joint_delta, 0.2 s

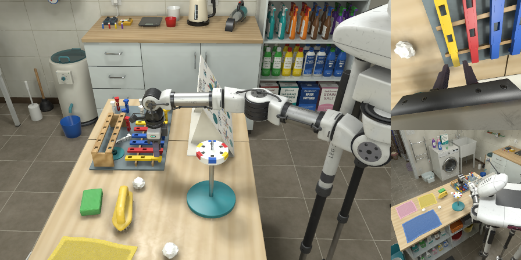R joints 82 91 -96 37 -84 87 -4, 552 -632 929, 0 0 -100, -66 -75 0, 32. Torso joints 687. Base. Camera 1113 263 1741, -53 -63 -57, -76 65 -1

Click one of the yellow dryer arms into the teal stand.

R495488497489497489494500 B500500500
